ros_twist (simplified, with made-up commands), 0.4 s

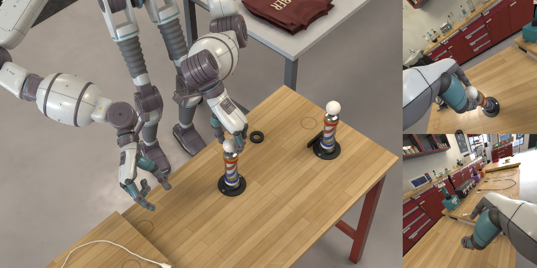R 740 -361 145, 68 36 -64, 47 -88 0, 38, tips 21 18 153, 21 98 155, 9 54 93. L 741 -112 211, 0 0 -100, -94 -33 0, 23, tips 23 -27 153, 23 -86 155, 9 -56 79. Base. Camera 1676 -664 1565, -57 28 -77, 51 86 -6

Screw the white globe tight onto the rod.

right_twist: {linear: {x: 0.000, y: 0.000, z: 0.000}, angular: {x: 0.00, y: 0.00, z: 0.00}}
right_gripper: {position: 0.038}
right_thumb: {thumb_x: 0.000, thumb_y: 0.000, thumb_z: 0.000}
right_index: {index_x: 0.000, index_y: 0.000, index_z: 0.000}
right_middle: {middle_x: 0.000, middle_y: 0.000, middle_z: 0.000}
left_twist: {linear: {x: 0.000, y: 0.000, z: -0.001}, angular: {x: 0.01, y: -0.01, z: -0.62}}
left_gripper: {position: 0.008}
left_thumb: {thumb_x: -0.001, thumb_y: -0.006, thumb_z: -0.001}
left_index: {index_x: 0.000, index_y: 0.006, index_z: -0.001}
left_middle: {middle_x: 0.000, middle_y: 0.000, middle_z: 0.000}
cmd_vel: {linear: {x: 0.000, y: 0.000}, angular: {z: 0.000}}
